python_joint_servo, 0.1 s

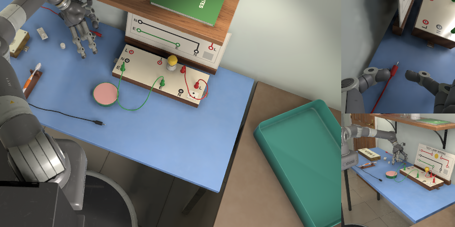R joints -36 95 -75 55 19 86 149, 734 -69 34, -12 -63 -77, -99 6 10, 30, tips 0 -28 157, 30 124 158, 0 25 159, -30 124 157. Torso joints 763. Base. Camera -256 -244 1410, 42 -9 -90, 1 -99 11
arm.servo_j([-0.623, 1.654, -1.307, 0.962, 0.331, 1.508, 2.594])
arm.gripper.move(0.030)
arm.move_thumb(0.000, -0.028, 0.157)
arm.move_index(0.030, 0.124, 0.158)
arm.move_middle(0.000, 0.025, 0.159)
arm.move_ring(-0.030, 0.124, 0.157)
torso.move(0.763)
base.move(0.000, 0.000, 0.000)

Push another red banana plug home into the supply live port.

arm.servo_j([-0.633, 1.666, -1.290, 0.993, 0.378, 1.406, 2.579])
arm.gripper.move(0.022)
arm.move_thumb(0.000, -0.028, 0.156)
arm.move_index(0.030, 0.125, 0.158)
arm.move_middle(0.000, 0.023, 0.159)
arm.move_ring(-0.030, 0.125, 0.157)
